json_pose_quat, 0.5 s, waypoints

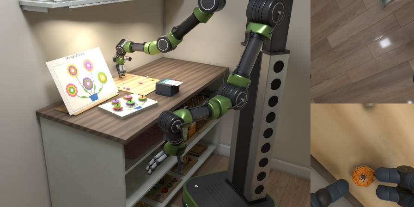R 453 -787 825, 0 -2 -100, -6 100 -2, 29, tips 0 -23 129, 12 23 130, -12 22 130. L 566 325 765, 32 -11 -94, -95 -7 -31, 126, tips 0 75 145, 12 -74 147, -12 -74 147. Base. Camera 1011 1373 1538, -33 -86 -39, -94 35 1
{"right": {"position": [0.453, -0.787, 0.825], "rotation": [0.000, 0.030, -1.000, 0.010], "gripper": 0.029, "thumb": [0.000, -0.023, 0.129], "index": [0.012, 0.023, 0.130], "middle": [-0.012, 0.022, 0.130]}, "left": {"position": [0.566, 0.325, 0.765], "rotation": [0.071, -0.716, 0.677, -0.156], "gripper": 0.126, "thumb": [0.000, 0.075, 0.145], "index": [0.012, -0.074, 0.147], "middle": [-0.012, -0.074, 0.147]}, "base": [0.000, 0.000, 0.000]}

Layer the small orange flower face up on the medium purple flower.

{"right": {"position": [0.452, -0.787, 0.813], "middle": [-0.012, 0.023, 0.130]}, "left": {"position": [0.565, 0.325, 0.765]}}
